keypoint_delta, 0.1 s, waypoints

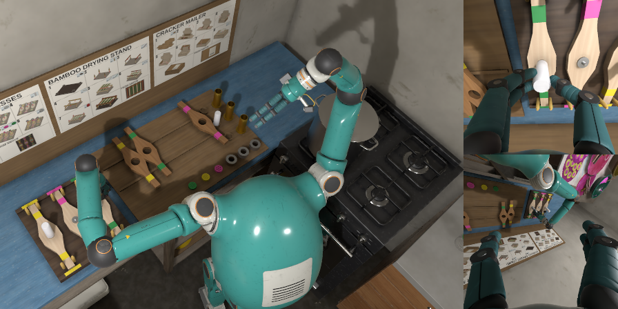R 218 964 782, -63 75 -21, -34 -51 -79, 126, tips 0 -75 146, 12 74 147, -12 74 147. L -303 1481 744, 1 100 3, -84 2 -55, 19, tips 0 22 145, 12 -14 147, -12 -15 146. Base. Camera 1600, 11 83 54, 99 -13 0

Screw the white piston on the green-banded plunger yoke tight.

R500500501i500500500m500500500 L498501502514499521495500472t500485494i500510496m500511496 B500500500
